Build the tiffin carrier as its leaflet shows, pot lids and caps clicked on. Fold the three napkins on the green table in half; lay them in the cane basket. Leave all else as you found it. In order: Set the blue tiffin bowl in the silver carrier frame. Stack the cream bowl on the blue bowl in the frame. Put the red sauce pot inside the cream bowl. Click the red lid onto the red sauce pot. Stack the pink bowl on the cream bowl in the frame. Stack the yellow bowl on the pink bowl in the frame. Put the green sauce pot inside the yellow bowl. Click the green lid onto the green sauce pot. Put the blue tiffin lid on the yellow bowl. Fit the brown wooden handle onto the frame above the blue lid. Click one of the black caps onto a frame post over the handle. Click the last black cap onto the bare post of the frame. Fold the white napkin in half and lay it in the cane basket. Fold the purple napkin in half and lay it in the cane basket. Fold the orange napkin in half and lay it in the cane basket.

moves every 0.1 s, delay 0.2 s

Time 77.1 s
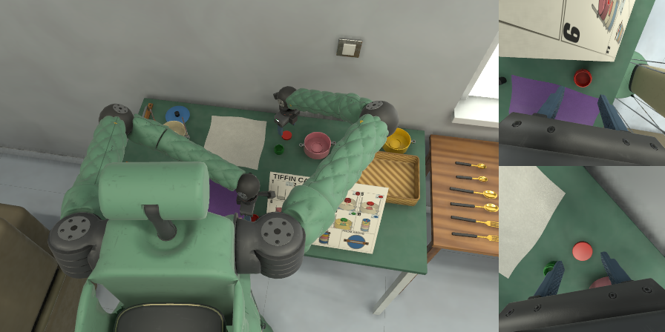C560 R522908534500600500572500569068e584781449 L482903432500600500480500402062e371805473

R500512499 L504516498
R500514499 L504518498e507510497
R500514499 L502518498e507509497
R500513499 L500517499
R499512499 L500517499
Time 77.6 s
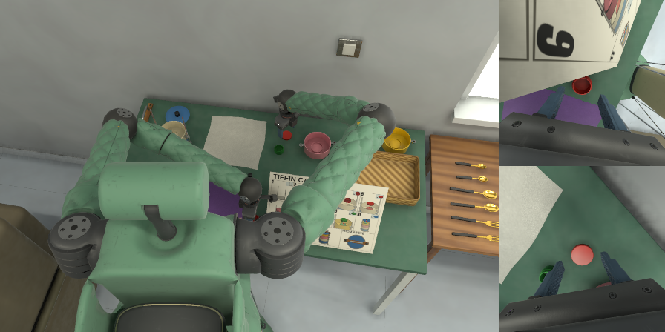C560 R522914535500600500572500569068e582785449 L483910432500600500480500402062e373809471

R498511498 L500514499
R499507499 L499509498
R499502499 L499504499
R499499499 L499501499
hold
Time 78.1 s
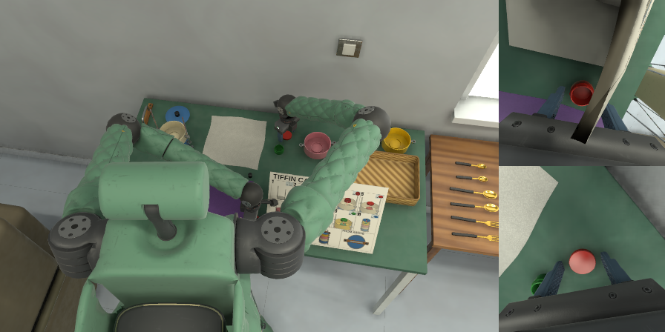C560 R522921535500600500572500569068e580789450 L484918432500600500480500402062e375814469

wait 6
R499497499500500500495 L499499499500500500495
hold
hold
L499498499501500500495
R499498498500500500495
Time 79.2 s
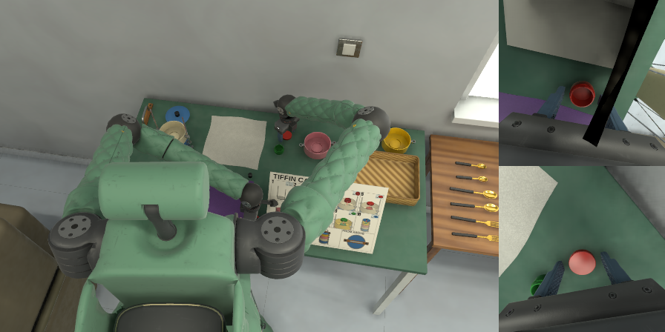C560 R522921535500600500572500569067e580789450 L484919432500600500480500402057e375814469

L499499499500500500495
R499498499500500500495
L499499499500500500495
R499498499500500500495
L499499499500500500495
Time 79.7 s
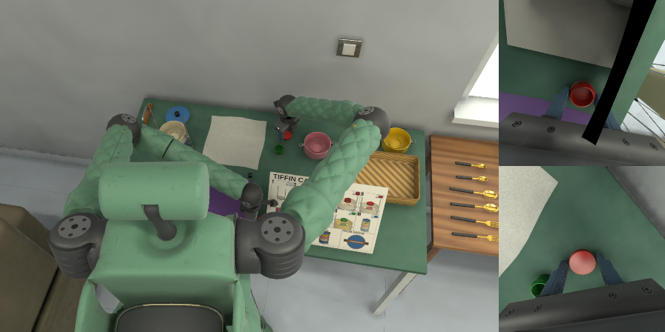C560 R522921534500600500572500569053e580789450 L484919432500600500481500402047e375814469

R500498499500500500495
L499499499500500500495
R499498499500500499495
hold
R499498499500500500495
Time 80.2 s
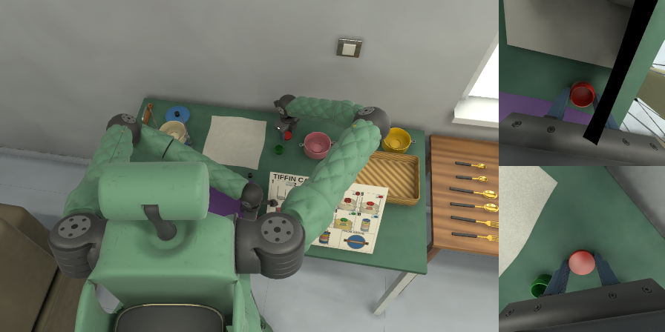C560 R522921535499600500572501569046e580789450 L484919432500600500481500402043e375814469

hold
hold
R499498498
hold
L499494499
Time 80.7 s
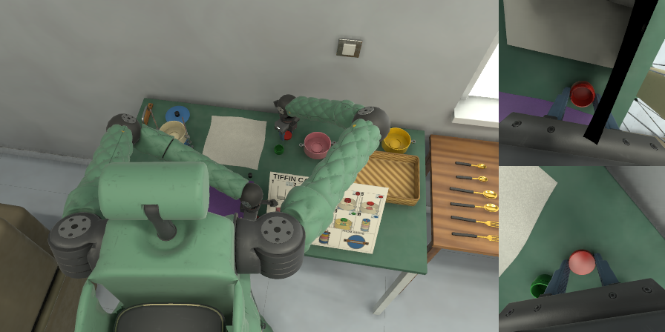C560 R522921535500600499572501569046e580789450 L484919432500600500480500402043e375814469

L499487499
L494478501
L487470505500499499500
L478467511500497499500e474475506
L468468517500496500500
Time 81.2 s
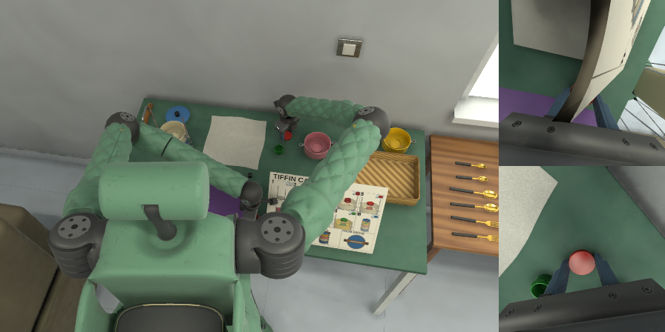C560 R522921534500600499572501569046e580789450 L483914432500600500480500402043e373811470

L461469520500496501500
L459470522500496500500
L459470523500496500500
L460469524500496500500e456470495
L463470526500495501500
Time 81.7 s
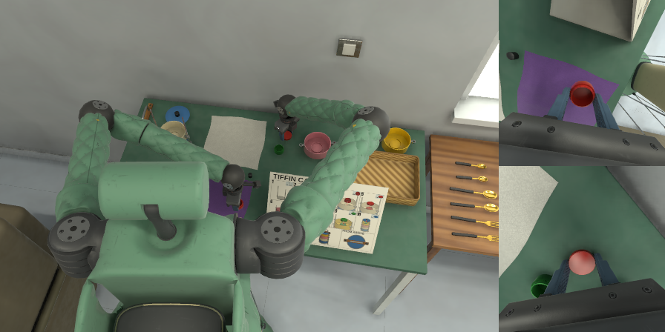C560 R522921535500600499572501569046e580789450 L467898442501600500487500401043e353797472

L465472531500495501500
L467473534500495500500
L468473536500494500500
L469473536500494500500e471478489
L469474536500494500500e473478489
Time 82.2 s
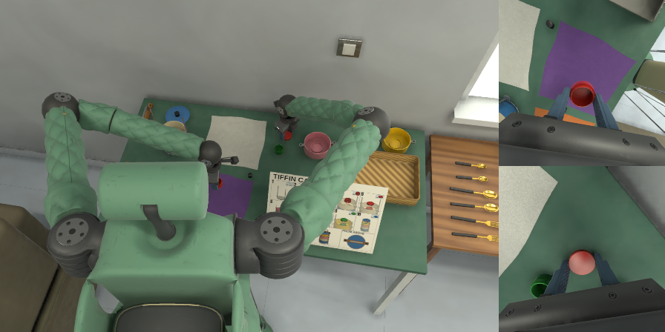C560 R522921534500600499572501569046e580790450 L448883458500600500495500400043e330782468

L469473537500494500500e473479488
L469473536500494500500e477483488
L470473535501494500500e478484488
L469474536501494500500e482486489
L469474536500494501500e484488490
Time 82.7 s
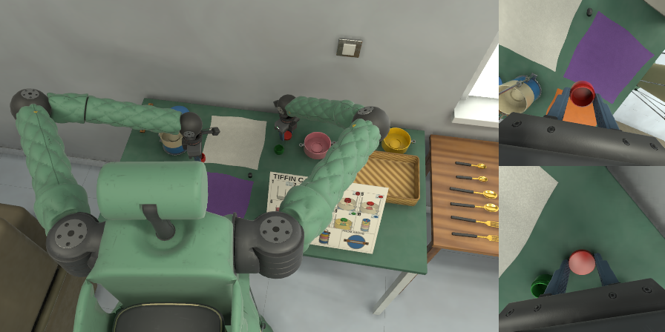C560 R522921535500600499572501569046e580789450 L432869478501600500507499400043e314770462

L469474535500494501500e486488491
L469477537500495500500e487491492
L468484541500495500500e492495494
L470491542500496500500e495500497
L469496543501496500500e499503499
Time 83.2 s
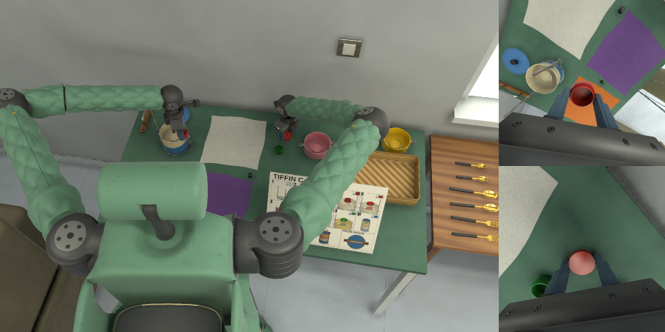C560 R522921534500600499572501569046e580790450 L416856499500600500517500402043e303762455

L469500543501497500500e501505501
L470504542501497500500e506508505
R500498499 L477515534501497500500e509512507
Re491506504 L487535518
L496546505
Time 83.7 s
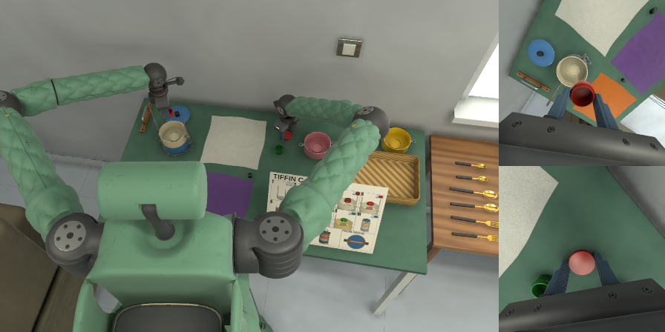C560 R521921535500600499572501569046e580789450 L400855522501600500524500403043e300761452

L500543500
L500536498
L500526498
L500514498
L500506498
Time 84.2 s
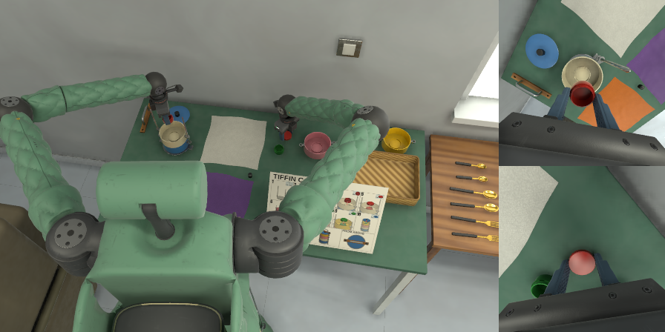C560 R521921535500600499572501569046e580789450 L396876528500600500526500403043e303771455

hold
hold
hold
hold
L500505499
L501514499
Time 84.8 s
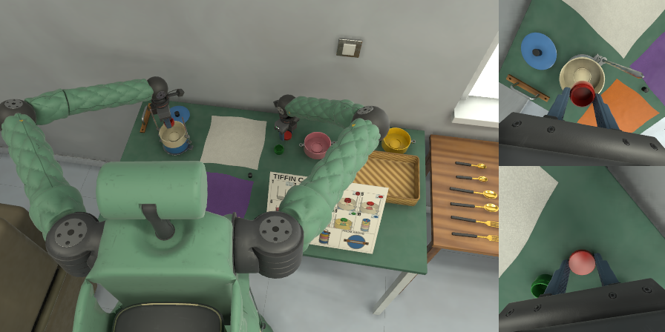C560 R522921534500600499572501569046e580789450 L397880527500600500525500403043e304774455

L501524499
L501529500e516517509
L500531500
L500531499
L499525498
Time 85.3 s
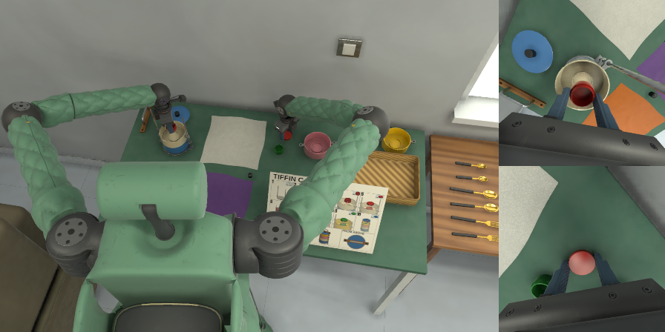C560 R522921534500600499572501569046e580789450 L397891528501600500525500403043e307778456

L499518498
L499508499
L500501499
hold
hold
